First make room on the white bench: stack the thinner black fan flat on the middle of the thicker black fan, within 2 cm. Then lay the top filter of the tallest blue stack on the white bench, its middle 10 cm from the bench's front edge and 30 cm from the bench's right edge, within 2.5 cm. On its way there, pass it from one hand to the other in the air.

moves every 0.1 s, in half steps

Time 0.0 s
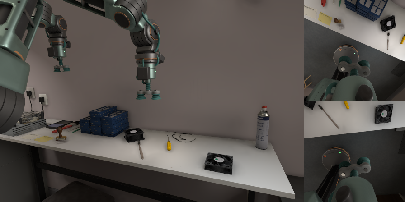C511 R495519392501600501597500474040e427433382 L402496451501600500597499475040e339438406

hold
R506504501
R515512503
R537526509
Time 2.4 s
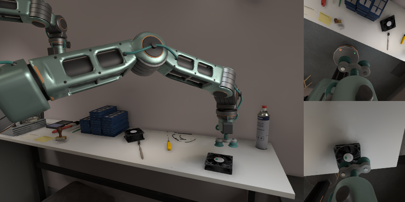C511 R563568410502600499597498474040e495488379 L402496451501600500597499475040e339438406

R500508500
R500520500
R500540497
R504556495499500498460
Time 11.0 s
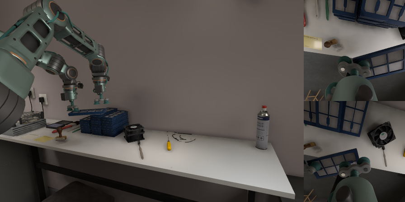C511 R433538477501600500600499508040e417455406 L396547479502600497588497453000e344459427

hold
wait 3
R500498500
R499498498
R499498498
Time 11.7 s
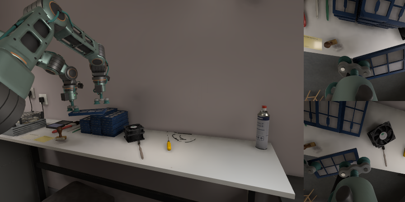C511 R433538477500600500600500507040e417454406 L396547479502600498588497453000e344459427

hold
hold
R498508497
R495520494500500500460
R494536492
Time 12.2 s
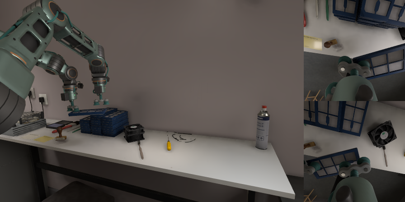C511 R433539477500600500600500507040e416455406 L396547479502600498588497453000e344459427

R494544492
R495538494
R498526497500498500500
R499514498
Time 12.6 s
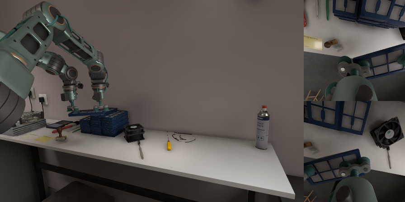C511 R432547476500600500600500507000e415457408 L395547479501600498589498453000e345459427

L503496500502500503500
hold
hold
L500498500499500498530
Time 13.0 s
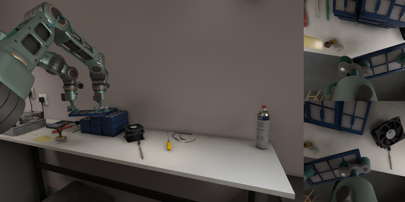C511 R432547476499600500600501507000e415457408 L396547479501600498588498453000e345459427

hold
hold
hold
hold
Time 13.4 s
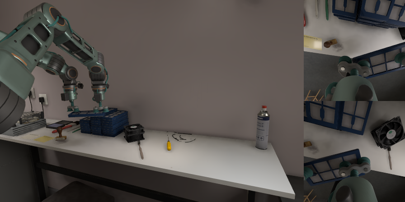C511 R431548476499600500600501508000e415458409 L396547479502600497588497453040e344459427

hold
L500498500
L498492501
R502500499 L496486501
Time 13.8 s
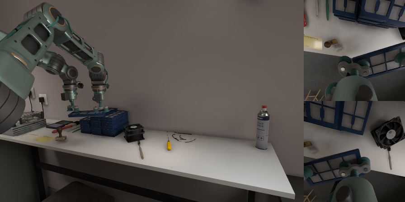C511 R431548476499600500600501508000e415458409 L396546479501600498588498453040e345459427

R510500497502498499500 L484476499
R524502492502494499500 L468468497
R548504483499488498500 L448460498
R569508474499480498500 L433454499
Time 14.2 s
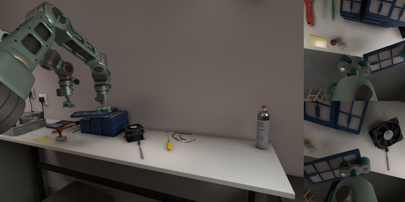C511 R435548474499600501599501511000e417457409 L391541479502600498588498453040e340453425

R587510468500476497500 L434458500
R597512465500474497500 L443466501
R603512466500474497500 L458476502
R601512467500472497500 L476484501
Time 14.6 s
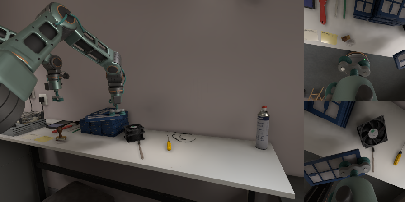C511 R453550468498600500596502529000e425458409 L378533479502600498588497453040e331445422

R600512465500472497500 L490494500
R600514465500472497500
R600514465502474496500
R600518465502474496500 L500500500
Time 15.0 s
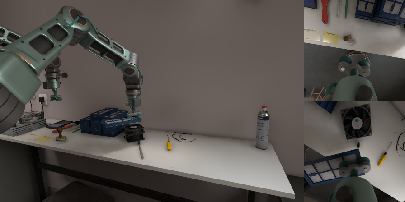C511 R474553461499600499588502547000e435461410 L376532479502600498588498453040e330445422

R600520465503474498500
R597524465502474499500
R597526465502474499500
R595528466500474497500
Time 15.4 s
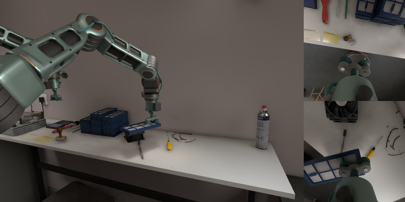C511 R498558453499600499576502565000e449468409 L376532479502600498588498453040e330445422

R595532466502474496500
R595534466503474498500
R595536466503474498500
R594538468503474498500
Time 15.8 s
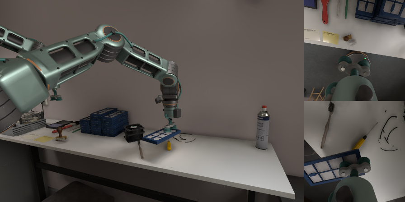C511 R518565446499600499562501578000e464478407 L376532479502600498588498453040e330445422

R592542469503474498500
R591544470503476498500
R582542472502478499500
R574536475502482499500
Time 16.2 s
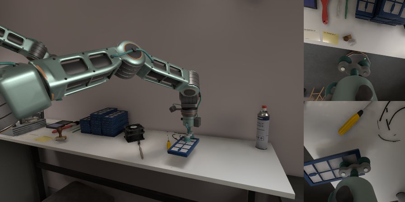C511 R537574439499600498547502588000e481492399 L376532479502600498588498453040e330445422

R555526483503486498500
R534516489504492499500
R515506496504496499500
hold
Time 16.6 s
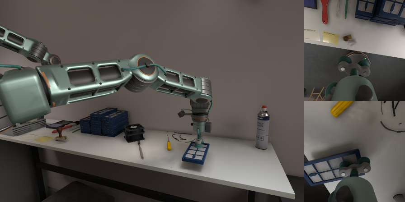C511 R545578436499600499540501591000e488501392 L376532479501600498588498453040e330445422

hold
hold
R501500502502500499500
hold
R501504502
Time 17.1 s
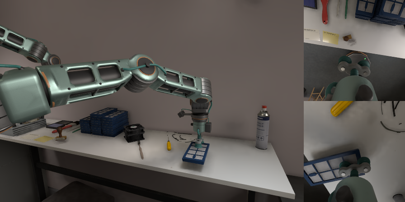C511 R545578436499600499540501592000e488501393 L376532479501600498588498453040e330445422

R501512502
R501522502
R500532503
R500532503
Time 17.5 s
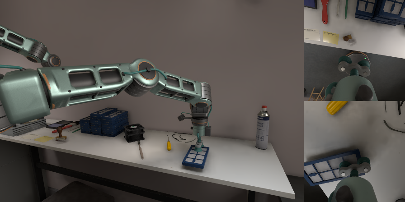C511 R545582436499600499540501592000e489504393 L376532479501600498588498453040e330445422

R501526502
R503514500503498498530
hold
hold
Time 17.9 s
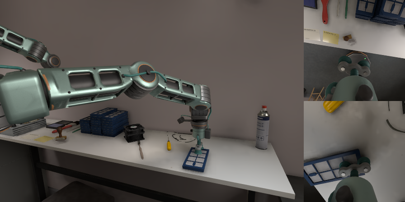C511 R545585437500600500539500592000e489506393 L376532479502600498588498453040e330445422

hold
hold
hold
hold
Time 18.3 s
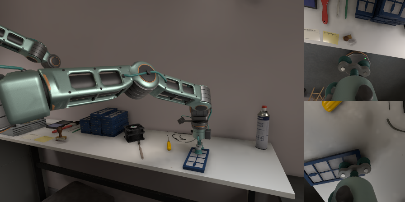C511 R545586437500600500539500592040e488506393 L376532479501600498588498453040e330445422

hold
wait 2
R500492500
R500480500
R499458498
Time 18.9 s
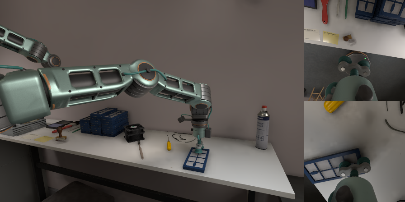C511 R545583437500600500539500592040e488505393 L376532479501600498588498453040e330445422

R495438494
R491422485
R487414477
R489420476
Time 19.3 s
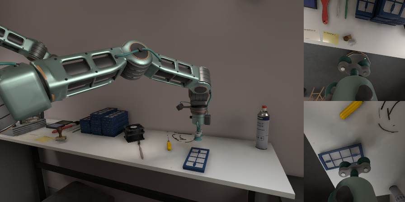C511 R543567433501600501539499592040e484491395 L376532479501600498588498453040e330445422

R490432477
R494452482
R494470489498500501500
R498488494
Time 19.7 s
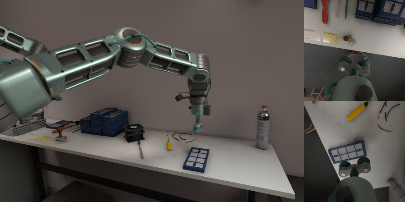C511 R542558430500600500539500592040e481481395 L376532479501600498588498453040e330445422

hold
hold
hold
hold
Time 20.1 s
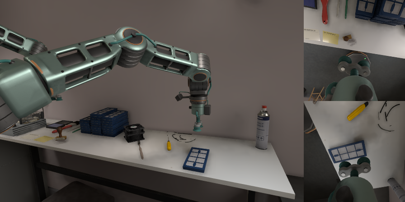C511 R542558430500600500539500592040e481481394 L376532479501600498588498453040e330445422

hold
hold
hold
hold
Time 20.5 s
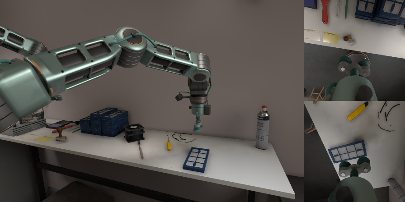C511 R542558430500600500539500592040e481481394 L376532479501600498588498453040e330445422

done
